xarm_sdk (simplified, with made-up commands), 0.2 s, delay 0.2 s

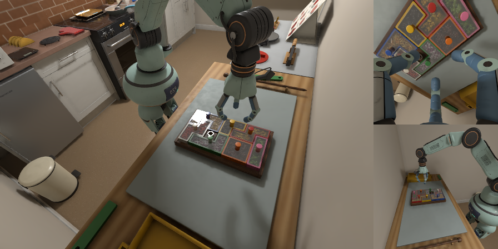R 526 -266 207, 0 -1 -100, 27 -96 0, 60, tips 0 -38 146, 33 19 146, -33 19 146. Base. Camera 611 -678 609, -38 56 -74, 88 47 -10
arm.set_servo_cartesian([526.2, -265.7, 206.8, 179.7, 0.2, 15.8])
arm.set_gripper_position(357)
arm.move_thumb(0.0, -37.9, 146.3)
arm.move_index(32.7, 18.8, 146.5)
arm.move_middle(-32.8, 18.8, 146.3)
base.move(0.0, 0.0, 0.0)

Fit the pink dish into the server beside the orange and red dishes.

finish()
